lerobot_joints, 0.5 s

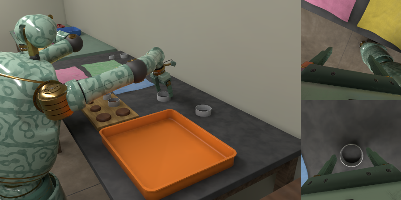R joints 120 11 -107 54 -109 86 -160, 747 -114 39, 27 -1 -96, -5 -100 -1, 92. L joints 122 -5 69 134 25 120 6, 276 469 133, 0 0 -100, 0 -100 0, 110. Torso joints 125. Base. Camera -148 -1113 606, 57 71 -41, 77 -64 -4
{"right_j1.pos": 120.2, "right_j2.pos": 11.4, "right_j3.pos": -107.0, "right_j4.pos": 53.9, "right_j5.pos": -109.1, "right_j6.pos": 85.9, "right_j7.pos": -159.7, "right_grip.pos": 83, "left_j1.pos": 122.1, "left_j2.pos": -4.7, "left_j3.pos": 68.7, "left_j4.pos": 134.2, "left_j5.pos": 25.1, "left_j6.pos": 120.2, "left_j7.pos": 5.8, "left_grip.pos": 100, "t1.pos": 125.0, "forward.pos": 0.0, "left.pos": 0.0, "turn_left.pos": 0.0}

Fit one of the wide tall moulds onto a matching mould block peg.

{"right_j1.pos": 118.2, "right_j2.pos": 11.7, "right_j3.pos": -107.2, "right_j4.pos": 54.5, "right_j5.pos": -109.8, "right_j6.pos": 83.7, "right_j7.pos": -158.0, "right_grip.pos": 83, "left_j1.pos": 122.1, "left_j2.pos": -4.7, "left_j3.pos": 68.7, "left_j4.pos": 134.2, "left_j5.pos": 25.1, "left_j6.pos": 120.2, "left_j7.pos": 5.8, "left_grip.pos": 100, "t1.pos": 125.0, "forward.pos": 0.0, "left.pos": 0.0, "turn_left.pos": 0.0}
